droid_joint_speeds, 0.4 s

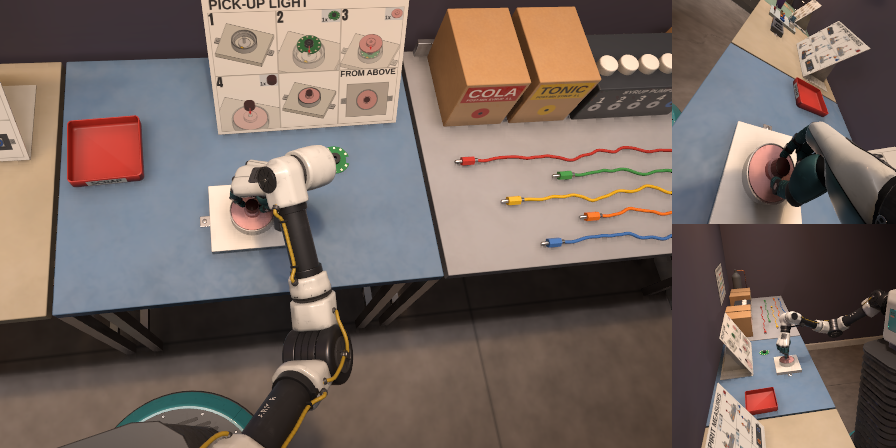R joints 29 38 90 68 -95 -48, 502 -370 75, -1 0 -100, 55 83 -1, 17, tips 14 25 124, 16 68 126, 7 45 63, -10 42 56, -22 41 51. Torso joints 365. Base. Camera 82 -280 1075, 31 -22 -92, -32 -94 12

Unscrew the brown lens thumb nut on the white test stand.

[-0.48, -0.18, 0.70, -1.32, 0.43, 2.04, 0.81, 0.000, 0.000, 0.000, 0.000, 0.000, 0.000, 0.000, 0.000, 0.000, 0.000, 0.000, 0.000, 0.000, 0.000, 0.000, 0.000, 0.000, 0.000, 0.000]
